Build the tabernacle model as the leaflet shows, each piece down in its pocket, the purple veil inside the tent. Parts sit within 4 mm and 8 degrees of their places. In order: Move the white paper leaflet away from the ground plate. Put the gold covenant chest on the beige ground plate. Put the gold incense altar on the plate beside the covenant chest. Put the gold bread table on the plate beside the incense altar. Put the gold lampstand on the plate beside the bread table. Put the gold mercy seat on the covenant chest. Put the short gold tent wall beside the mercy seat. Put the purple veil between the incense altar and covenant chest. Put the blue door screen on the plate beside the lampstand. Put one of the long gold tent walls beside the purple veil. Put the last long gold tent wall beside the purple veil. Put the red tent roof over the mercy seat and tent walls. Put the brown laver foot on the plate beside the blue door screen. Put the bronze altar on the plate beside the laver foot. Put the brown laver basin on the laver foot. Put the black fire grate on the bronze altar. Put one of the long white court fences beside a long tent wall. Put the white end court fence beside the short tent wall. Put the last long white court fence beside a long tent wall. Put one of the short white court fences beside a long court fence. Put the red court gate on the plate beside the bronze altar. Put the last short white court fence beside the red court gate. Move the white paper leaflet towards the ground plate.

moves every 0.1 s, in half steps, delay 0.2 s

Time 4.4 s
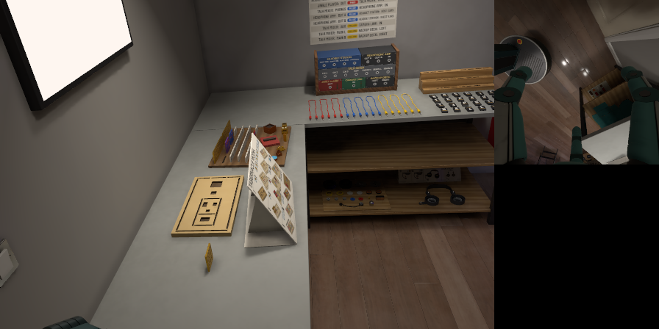C528 R420685340500600500469500595148t500416653i573542653m427542653e468608324

hold
R487496506502496507500t500506500i495497500m505497500
R465492516507490517500t500512500i490494500m510494500
R451490522512486523500t500511500i490494500m510494500e507554490
R450486519515484526500t500508500i491495500m509495500e506564489
R457486516515482524500t500506500i491495500m509495500
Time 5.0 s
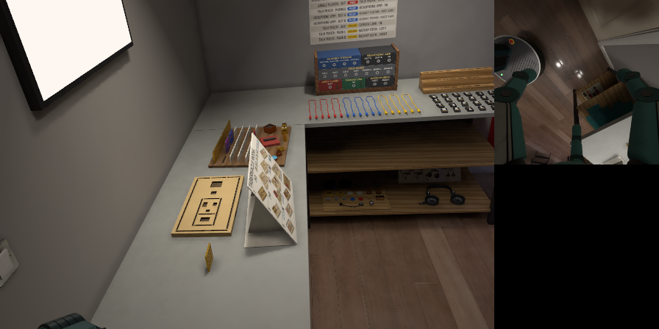C528 R415683343492600503465494593133t500425653i565537653m435537653e468610324

R469492505512478516500t500505500i491495500m509495500
R478500495511472510500t500506500i491495500m509495500
R478498489514458509500t500507500i491495500m509495500
R478500484517446507500t500508500i490494500m510494500
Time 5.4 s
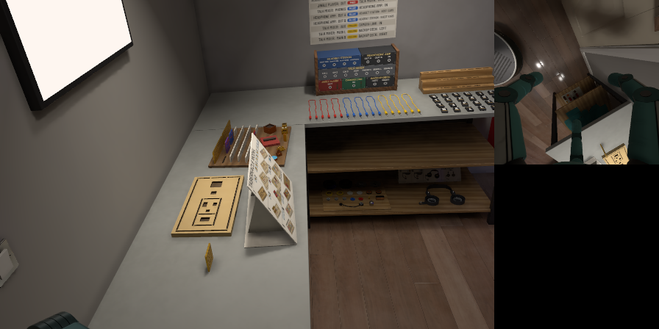C528 R406681345477597510453480586111t500433653i554531653m446531653e468618322

R477496480517440506500t500508500i490494500m510494500
R481496475516436503500t500508500i490494500m510494500
R482492471516432501500t500508500i490494500m510494500
R484490472517434499500t500508500i489494500m511494500
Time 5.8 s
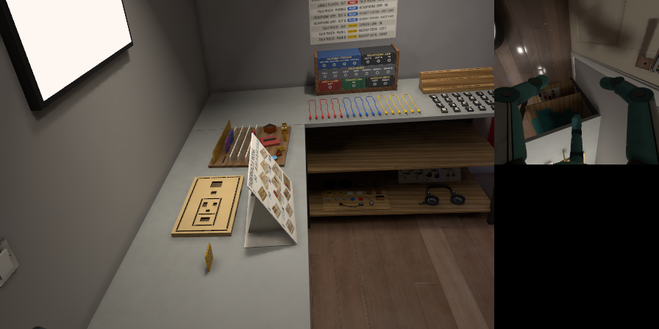C528 R401681342467594510424468557086t500443653i542524653m458524653e466618318

R484488472516434497500t500510500i489494500m511494500
R486486470516432497500t500512500i489493500m511493500
R488482471516432497500t500512500i495497500m505497500
R491484470514434494500t500513499i494497499m506497499
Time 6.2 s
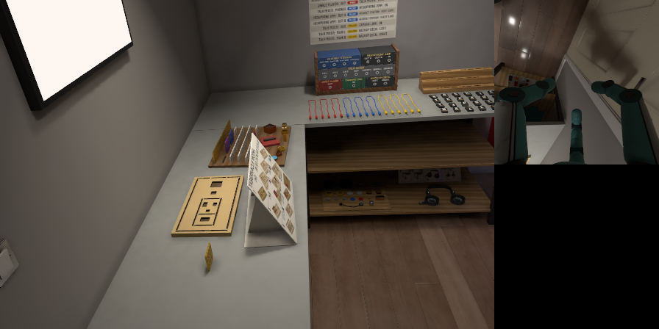C528 R397678335465594503407465509059t500455653i529517653m471517653e463615311

R493480470515434492500t500513499
R497478470515434492500t500505498i491495497m509495497
R502476469514432490500t500501500i499500500m501500500
R508476469513432487500t500501500i500500501m500500501
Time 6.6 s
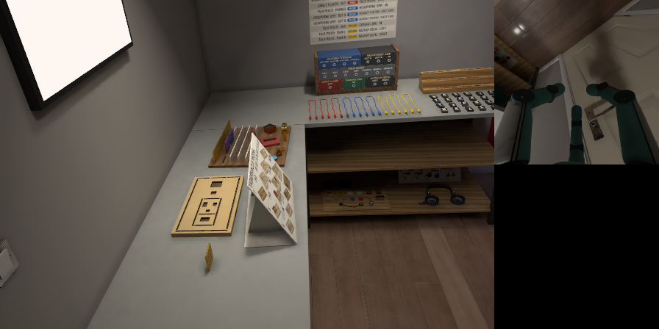C528 R395674329469595497414471459037t500471652i523513652m477513652e461619305

R513476466511434487500t500510497i490494495m510494495
R518476464511434487500t500500501i501501500m499501500
R524476464509432486500t500498501i501501501m499501501
R530478459507432485500t500498502i506504503m494504503
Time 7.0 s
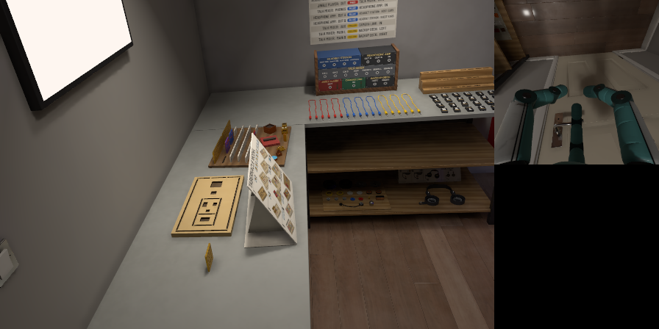C528 R398669322481598492443483420023t500477650i516509650m484509650e461625298

R536482459504432487500
R538484462504432489500
R531486470504432493500
R523490476507432498500
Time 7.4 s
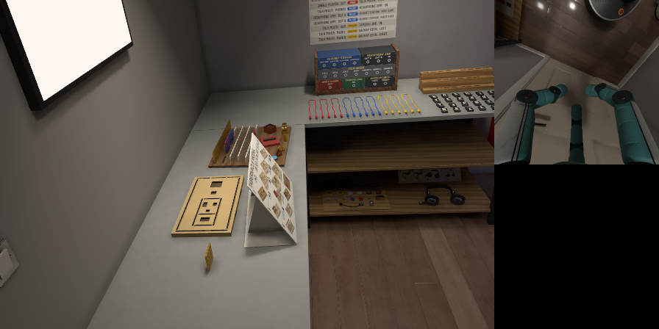C528 R405665313495599491489490401033t500474653i521512652m479512652e463634292

R521494481508432501500
R520494483508438501500
R519496487506448500500
R515500492506460500500
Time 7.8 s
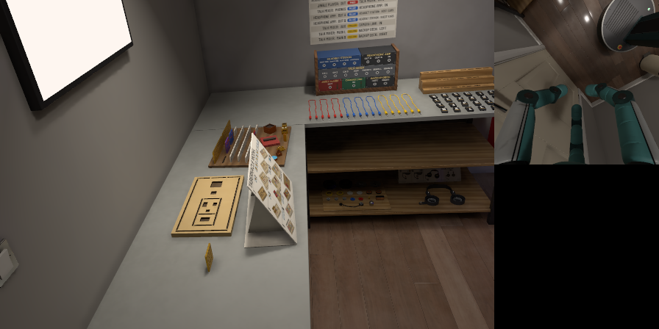C528 R410662308499600495538496408034t500474653i522512652m478512652e468644289

R512502495504472499500
R508500496502482501500
R505500497502492501500
hold
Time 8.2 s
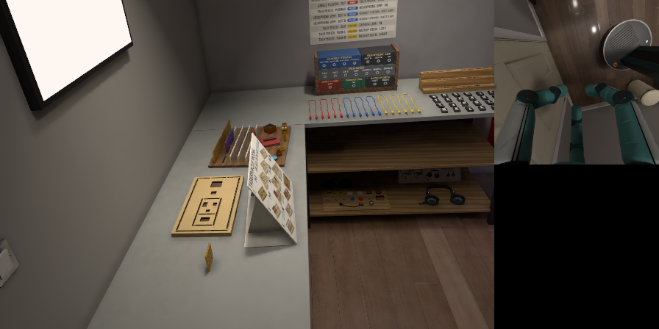C528 R413662306500600500562500421034t500474653i522512652m478512652e472649287

R500500500500500500500
hold
B501500498
B504500491
B510500479
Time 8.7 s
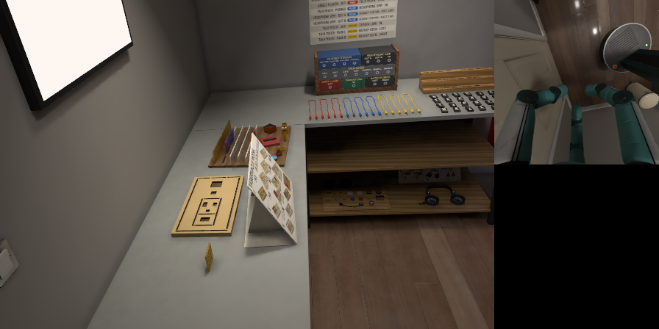C528 R413662306500600500564500423034t500474653i522512652m478512652e472650287

R501500504 B516500467
B521499456
R499502510 B525499445
B529498437
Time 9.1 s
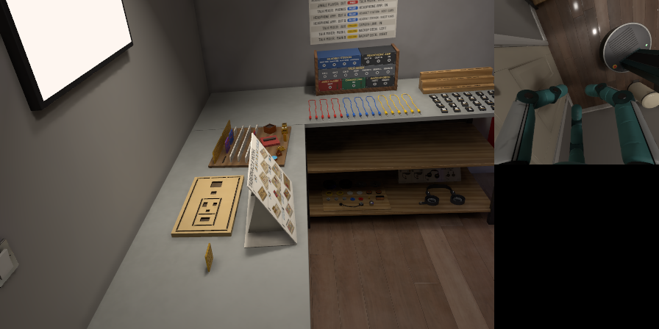C528 R415662316500600501559501419034t500474653i522512652m478512652e473650295

R502498502 B533498431
B535498427
B536497424
R504500502 B537497422
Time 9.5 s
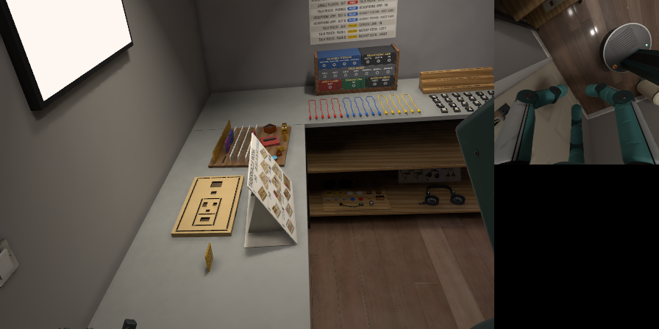C528 R425662353500600500543500410034t500474653i522512652m478512652e477650320

R504500502 B537497425
B535498429
B532498433
B529498439
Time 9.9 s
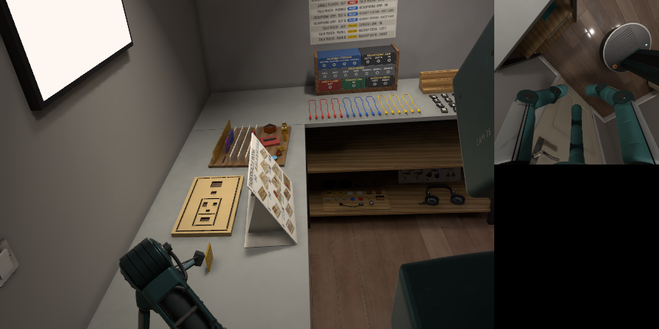C528 R446662395500600500521500402034t500474653i522512652m478512652e490650351

R499498496 B525498447
R499498496 B520499458
B515499469
R496498495 B510499480
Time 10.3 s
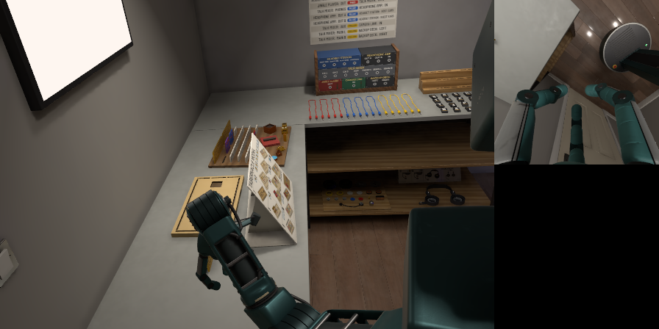C528 R471662424500600500503500400034t500474653i522512652m478512652e505650372

hold
R496500495
hold
hold
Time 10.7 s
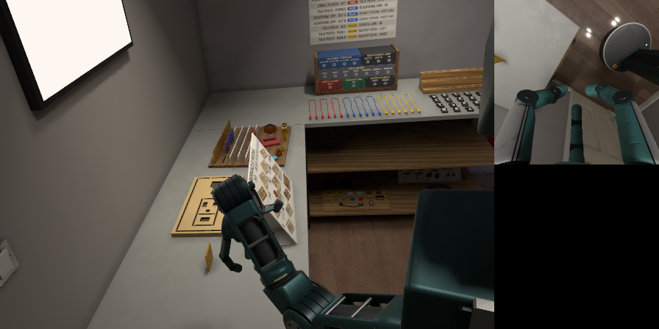C528 R480662433500600500496500400034t500474653i522512652m478512652e511650379

hold
hold
hold
hold
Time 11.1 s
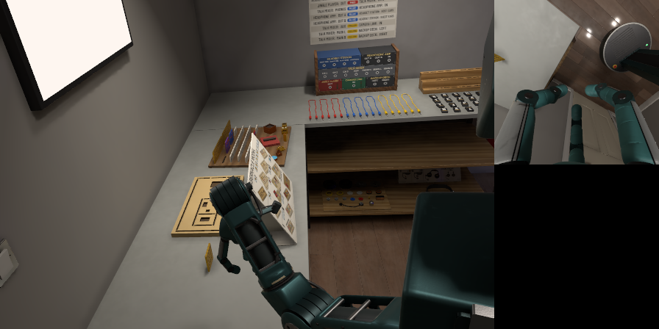C528 R479662432500600500496500400034t500474653i522512652m478512652e511650379

R499498498
hold
R500500500
B503500501
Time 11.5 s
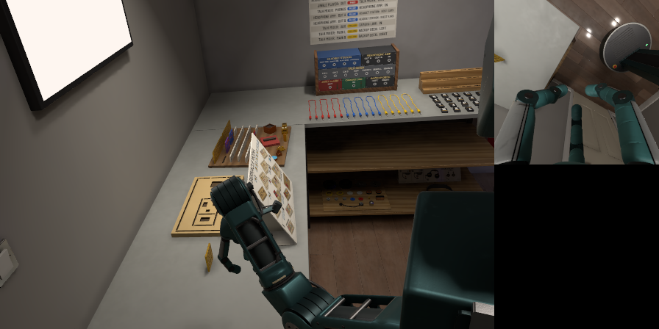C528 R479662432500600500496500400034t500474653i522512652m478512652e511650379

B507500502
B513500504
B518500507
B524500510
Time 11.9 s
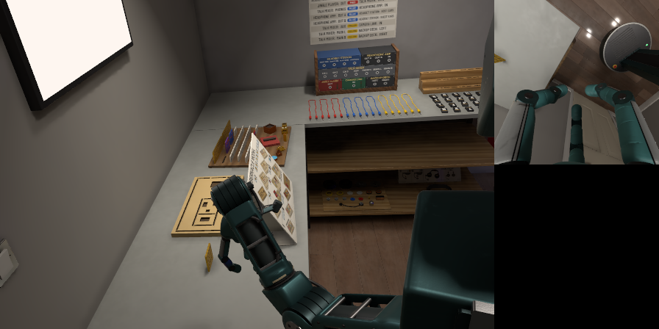C528 R480662433500600500496500400034t500474653i522512652m478512652e511650380

B529501512
B534501514
B538501514
B543501514
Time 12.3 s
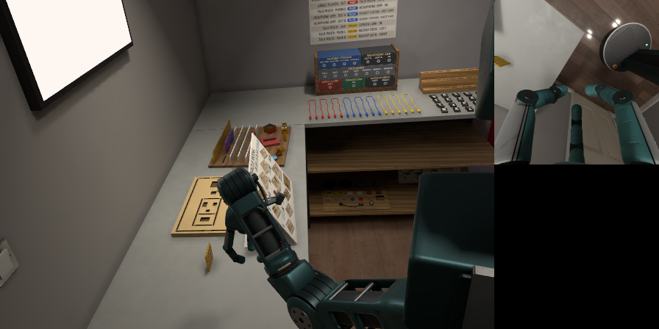C528 R482662441500600500498500400034t500474653i522512652m478512652e514650388

B547501515
B552501516
B556502517
B559502517
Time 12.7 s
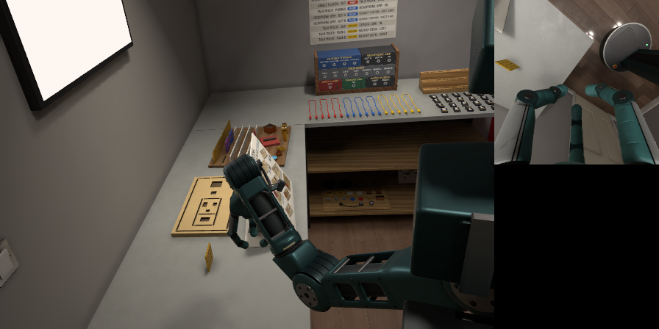C528 R484662455500600500501500400034t500474653i522512652m478512652e518650404

B562502516
B564502516
B567502517
B570502517
